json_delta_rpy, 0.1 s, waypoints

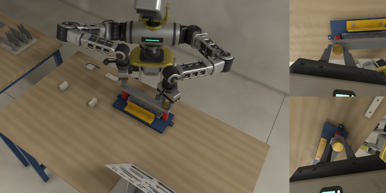R 327 -136 145, 0 0 -100, -99 -12 0, 38. L 456 90 145, 0 0 -100, -72 -69 0, 38. Base. Camera 1222 12 1119, -64 -3 -77, -6 100 1

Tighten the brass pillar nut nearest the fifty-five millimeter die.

{"right": {"position": {"x": 0.3, "y": 0.0, "z": 1.0}, "rotation": {"roll": 0.0, "pitch": 0.0, "yaw": 29.1}}, "left": {"position": {"x": -0.1, "y": -0.3, "z": 0.1}, "rotation": {"roll": 0.0, "pitch": 0.0, "yaw": 29.0}}}
